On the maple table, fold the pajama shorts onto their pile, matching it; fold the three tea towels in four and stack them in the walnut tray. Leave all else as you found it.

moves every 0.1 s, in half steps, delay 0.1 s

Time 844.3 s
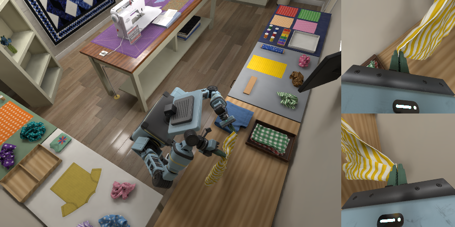C555 R554750349580554474552416486003e468774326 L597823421548535419420555477002e567835536

R484524488482484515500 L499482520513500492500
R484524490482484515500 L497480521513500492500
R485524492482484515500 L497480521515500494500
R485524492482484515500 L497480521515500494500
R485524492484484515500 L497480519513500494500
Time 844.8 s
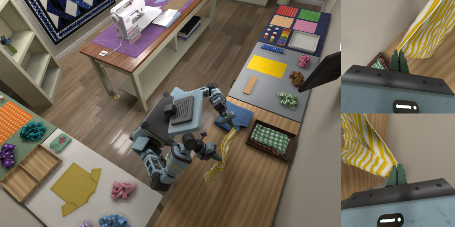C555 R550756346576561477564423508003e464776323 L596818427550541424424563484002e568829538

R485524492484484513500 L497480519511500494500
R487524494484482513500 L499482516511500494500
R487524494484482513500 L498482514511500494500
R487524494482482513500e485504492 L498480514513500494500
R487524494482482513500 L498480514514500496500
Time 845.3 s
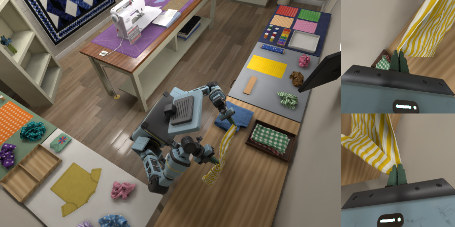C555 R546763344572567479570434529003e462779320 L595812432553546429428569492002e568824538

R487526494482480515500 L497480517514500496500
R487528494480478515500 L499478516514500496500
R487530496480476515500 L499476516514502496500
R485530496480476515500 L496476515514502498500
R485528494480474515500 L496476515516502497500e503470493
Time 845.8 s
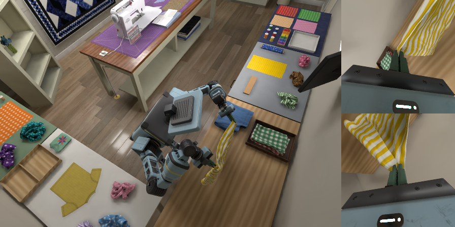C555 R542771342566573480568453556003e458782317 L595806436554554435431572502002e570818536

R485530496480474515500 L496476515516502497500
R487530496480474515500 L497476517514502498500
R487532496480474513500 L496476515514502498500
R487530496482474513500 L498474514514502498500
R487528496482474513500 L496476513514502498500
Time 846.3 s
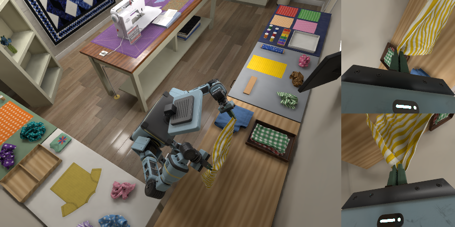C555 R538778341561577482558472577003e456785315 L594800440554560441432573512002e570812535

R489526496482476513500 L496478513514502500500
R489526496484476513500 L496478513514502500500
R489524498486478512500 L498480512512502500500
R489522498487480510500 L498482511510502498500
R491520497489482510500 L498484511510502498500
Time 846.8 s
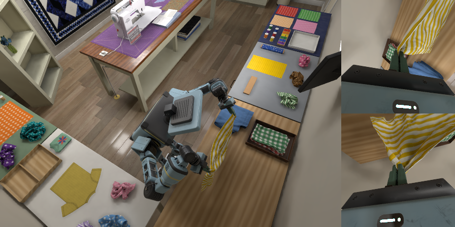C555 R535786340555582483539492592003e454788313 L593793444553567449433571523002e571806531

R491518497489482508500 L497486509508500501500
R494514499491484506500 L499488506506500501500
R496512499493488505500 L499490504506502499500
R498508498497494505500 L499492504
R498506498496496503500 L500496502502500500500
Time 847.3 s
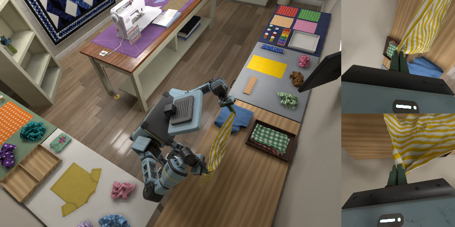C555 R533790340553584484527501596003e453790313 L592790446553570453434569529002e571803529

L500498502
hold
hold
hold
hold
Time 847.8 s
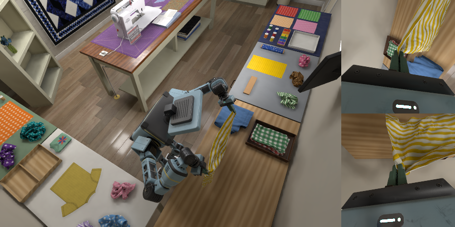C555 R533791340552584484525503597003e453790312 L592790446553571453434569529002e571802529

hold
hold
hold
hold
hold
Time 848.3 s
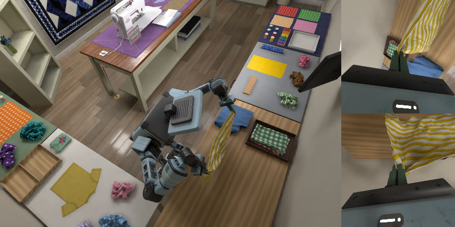C555 R533791340552584484525503597003e453790312 L592790446553571453434569529002e571802529

hold
hold
hold
hold
hold
hold
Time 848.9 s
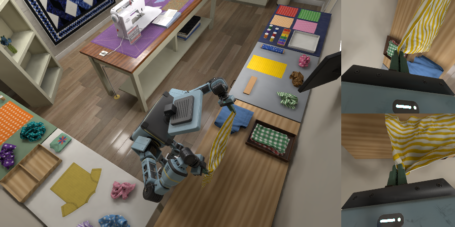C555 R533791340552584484525503597003e453790312 L592790446553571453434569529002e571803529

hold
hold
hold
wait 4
B494500500
B482501499
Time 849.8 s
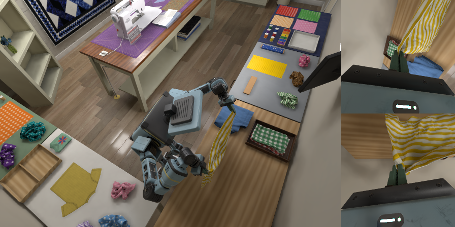C555 R533791340552584484525503597003e453790312 L592790446553571453434569529002e571803529

B467502499
B454502499
B445503499
B441503498
B440503498
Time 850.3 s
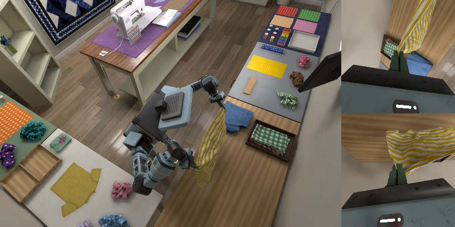C555 R511791352552584484526503597003e431790326 L570790459553571453434569529002e550802541

B444503498
B452502499
B464502499
B478501499
B492500500
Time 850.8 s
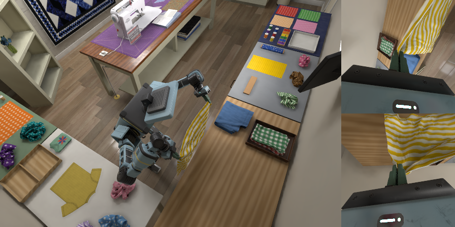C555 R490790364552584483526503597003e412790337 L550789470553570453434570529002e532803552

hold
hold
hold
hold
hold
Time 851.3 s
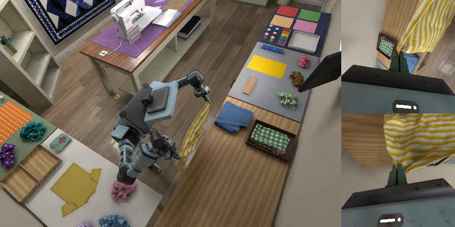C555 R491791364552584483526503597003e410790337 L551790470553571453434569530002e530803553

hold
hold
hold
hold
hold
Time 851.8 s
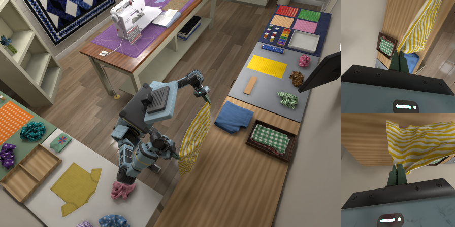C555 R491791364552584483526503597003e410790338 L550790470553571453434569530002e530803553

hold
hold
hold
hold
hold
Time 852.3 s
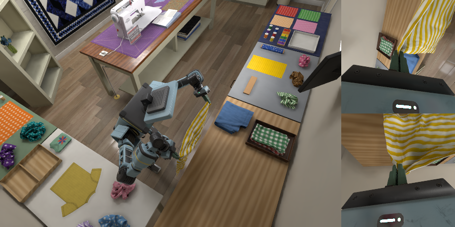C555 R490791364552584483526503597003e410790338 L550790470553571453434569530002e530803553

hold
hold
hold
hold
hold
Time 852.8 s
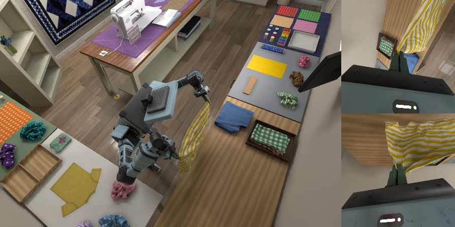C555 R490791364552584483526503597003e410790338 L550790470553571453434569530002e530803553

hold
hold
hold
hold
hold
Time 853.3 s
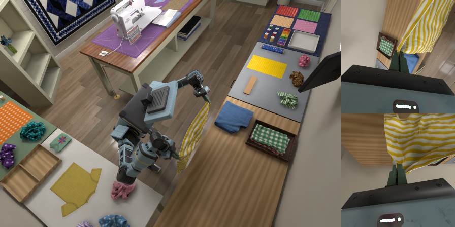C555 R490791364552584483526503597003e410790338 L550790470553571453434569530002e530803553

hold
hold
hold
hold
hold
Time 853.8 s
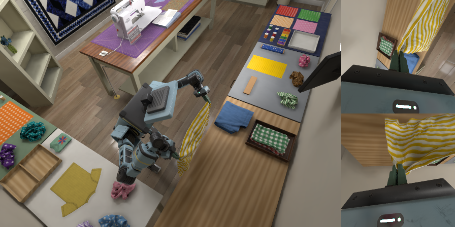C555 R490791364552584483526503597003e410790338 L550790470553571453434569530002e530803553

hold
hold
hold
hold
hold
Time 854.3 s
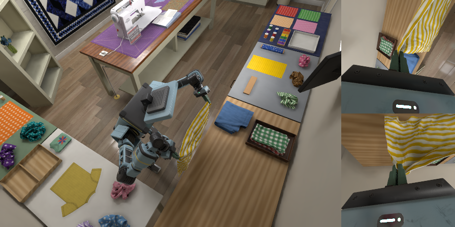C555 R490791364552584483526503597003e410790338 L550790470553571453434569530002e530803553

hold
hold
hold
hold
hold
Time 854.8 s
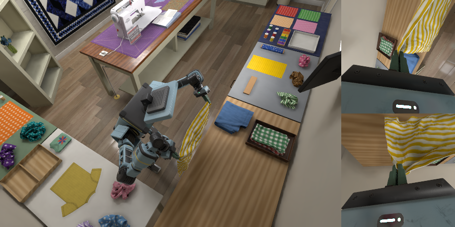C555 R490791364552584483526503597003e410790338 L550790470553571453434569530002e530803553

hold
hold
R498502500 L498502500
R494504501 L494504501
R488508500 L488508502
R484512501 L485512504
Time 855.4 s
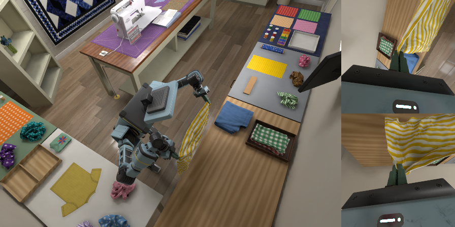C555 R489792364552584483526503597003e409791337 L549791470553571453434569530002e530803553

R482516501 L481516505
R480518501 L478518503
R478520500500498500500 L478520503502500500500
R477522498 L478522503
R479526497 L478524503
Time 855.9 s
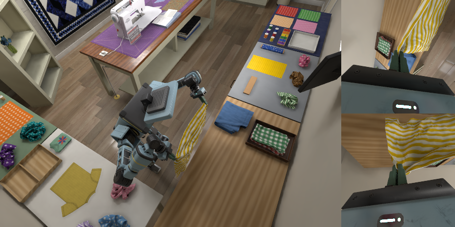C555 R484796364552584484525503597003e405793335 L544795471553571453434569530002e530804555

R481526497 L482526501
R485526496 L486526498
R489528496 L489528498
R493534493 L493532497
R495538493 L495538495
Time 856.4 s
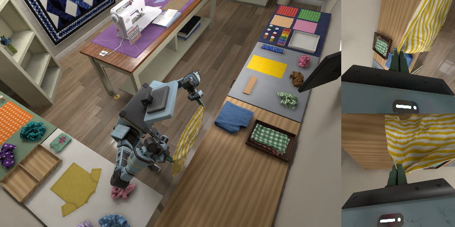C555 R480804363552584484525503597003e398799333 L540803471553571453434569530002e529808558

R494544491 L495544495
R494550491 L497550492
R494556491 L497558492
R497560492 L495562495
R497562492e469522497 L495562495
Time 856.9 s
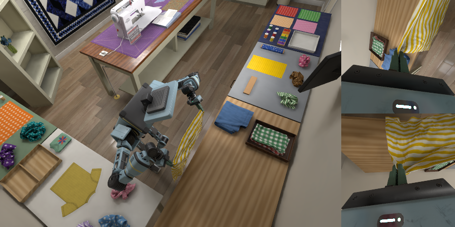C555 R479819360552584484525503597003e391806332 L539818469553571454434569530002e529815561

R495564493e465520497 L495564495
R495562493 L495564495
R495562493 L497562494e494524511
R497556494 L497556494e494518511
R497552496 L497552496
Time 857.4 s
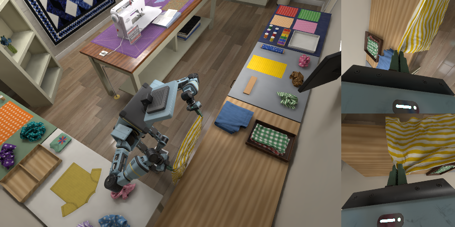C555 R478834359552584484525503597003e385811331 L538833468553571454434569530002e527821563

R497544496 L498546498
R497538496 L500538498
R503530495 L502532498
R509528494 L507526495
R517524491 L517524491
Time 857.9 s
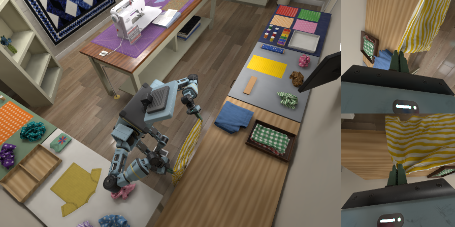C555 R478845357552584484525503597003e382815332 L538844467553571454434569530002e526826565

R524522486502502500500 L524524488
R530522483502504500500 L532524483
R535522480502504498500 L535522480
R541518477500504498500 L539518478
R543516477500504498500 L543516477
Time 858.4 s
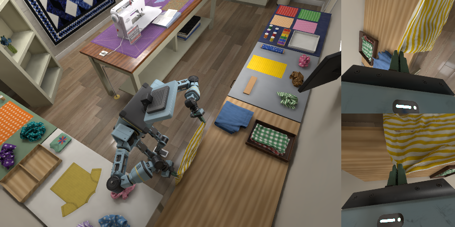C555 R487852352552584483528502596003e388818331 L547850462553571454434569530002e527830562

R543514477502504498500 L545514477
R543512475502504498500 L543512477
R543508475500504498500 L541508477
R543504477500504498500e533496501 L541506477
R541502477502504498500 L541502477
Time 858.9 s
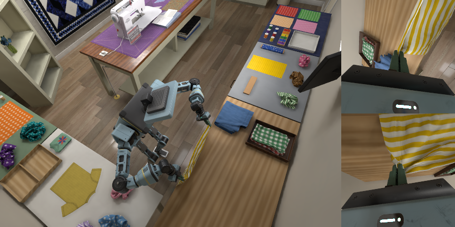C555 R497854347553583482532500595003e395819331 L558853456553571454434569530002e528832558

R541500477502504498500 L543500477e510496476
R543500475 L545500475e510494476
R546500472500504498500 L547500474
R550500472500504498500 L550500474
R552500471502504498500 L552502473
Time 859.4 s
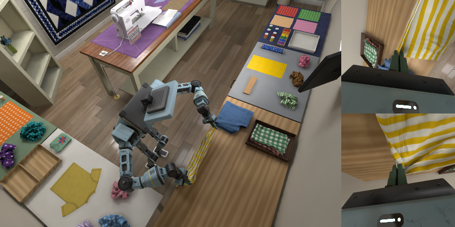C555 R509855340553583481535499594003e404819332 L570854449553571454434569530002e531832551

R556498469 L554500471
R556500469500504498500 L556500469
R556500471500504498500 L558500469
R556500471500504498500 L556500471
R556500469502504498500 L554500471
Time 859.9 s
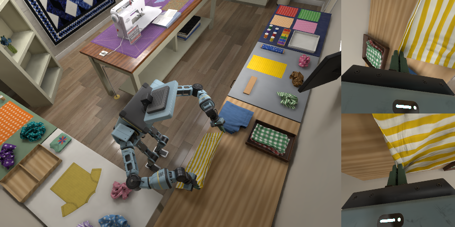C555 R524855332553582480538497593003e417820335 L585854441553571454434569530002e534832540

R554500469 L554500471
R552500469500502498500 L552500471
R548498472500504498500 L550500474
R545498475500504498500 L547498476
R543500477500502498500 L543498477
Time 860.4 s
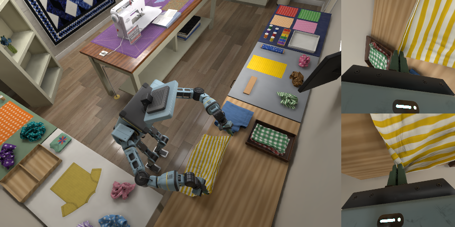C555 R538855324554582480540496591003e430820340 L599854434553571454434569530002e535831528

R539500480500502498500 L537500480
R535500480 L534500482
R530498483500502498500 L528498485
R522500488 L522500488
R515500492 L517500491
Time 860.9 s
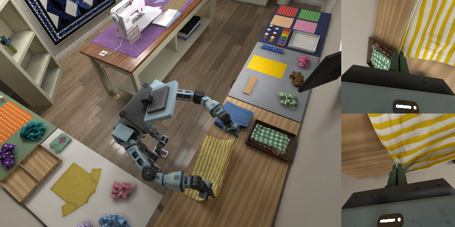C555 R547855319555581479542495591003e442819347 L608854429553571453434569530002e535829517

R509500494500502500500 L511500494
hold
R502500498 L500500500
hold
hold
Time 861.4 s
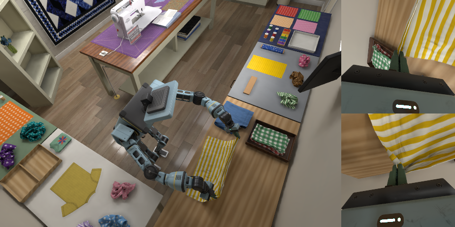C555 R549855317555581479542495590003e445819350 L610854428553571453434569530002e535829514

hold
hold
L502500500
hold
R502500500
hold
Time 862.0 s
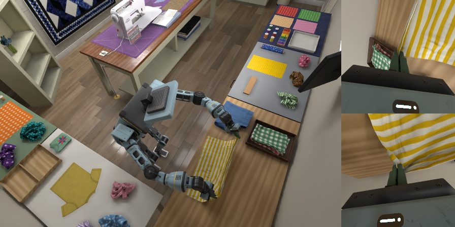C555 R549855317555581479542495590003e445819350 L610854428553571453434569530002e535829514

hold
hold
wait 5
R496500501500498502500 L492500503
R494500501 L485502506e503498520
R490500502499496504500 L476504512
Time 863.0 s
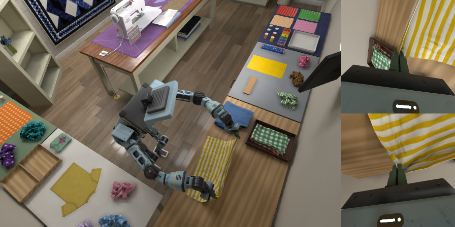C555 R549855318554581479542495591003e445819350 L610854428553571453434569530002e535829514

R484502503499492508500 L466502516
R480502503500490510500 L458504519500500500500
R480502503500492510500 L454504519
R479502505500492510500 L454504519
R477502508499492508500 L454506519
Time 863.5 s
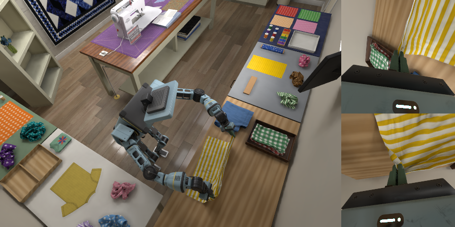C555 R545855318549585483535499593003e443818348 L599855432554570454434569530002e535831527

R473504508499492508500 L456508519
R469508509499492508500 L458510519
R466514514499494508500 L456516519500498500500
R460520515499494508500 L457520521
R456524517501494508500 L455522521500498500500e493508535
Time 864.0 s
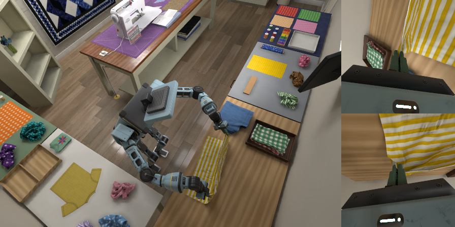C555 R538857321544588485530501596003e438818344 L589857437554570454434570529002e534834534

R454526519501494508500 L455524521498498500500
R454528519501494508500 L456526519498496500500
R456528517501494508500 L458528519
R458528517501494508500 L462526516500498500500
R462528516501494508500 L466528516498498500500
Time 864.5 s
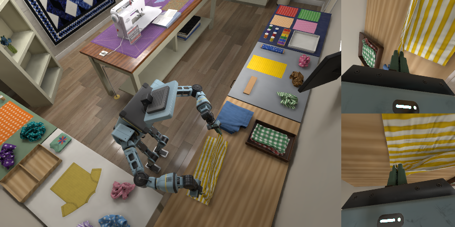C555 R526864326539591488524503597003e427822339 L577864443555570454434570526002e532838543

R466530514500494510500 L468528515498498500500
R468532513500494510500 L470530515
R468534513501494508500 L472534513500498500500
R468536513501494508500 L473534510498496500500
R471536511502494510500 L475532510
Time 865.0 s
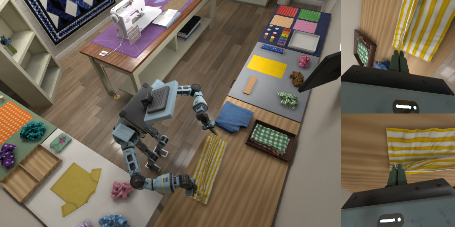C555 R515873330532594491518504598003e420825336 L567873447557569455433570524002e529843549

R476532512501496508500e491504497 L477530510498498500500
R483524509501498506500e491500497 L485524506
R488516504501498504500 L488516504
R494508501
hold
